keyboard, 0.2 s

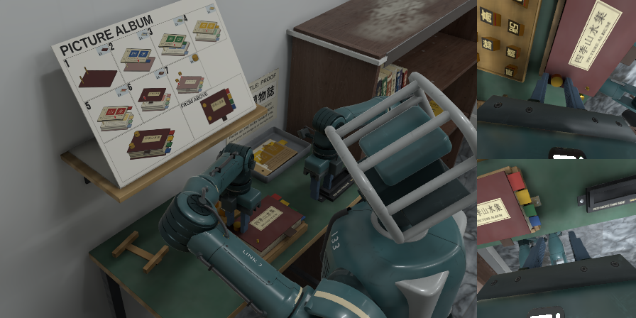R 218 859 990, 1 100 0, 68 -1 74, 46. L -2 896 900, 0 100 -1, 81 -1 -59, 32. Base. Camera 970, 0 61 79, 100 0 0

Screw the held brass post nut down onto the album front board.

L> e6 x32
